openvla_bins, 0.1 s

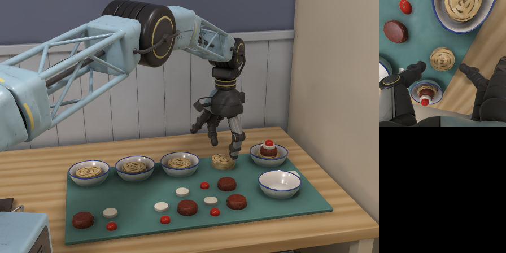R 100 54 1471, 0 93 38, -50 -33 80, 77, tips 0 -51 176, 30 123 159, 0 49 178, -30 121 160. Base. Camera 665, -1 -93 -38

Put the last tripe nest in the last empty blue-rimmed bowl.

128 134 131 128 128 128 130 128 128 128 128 128 128 128 128 128 128 128 128 128 128 128
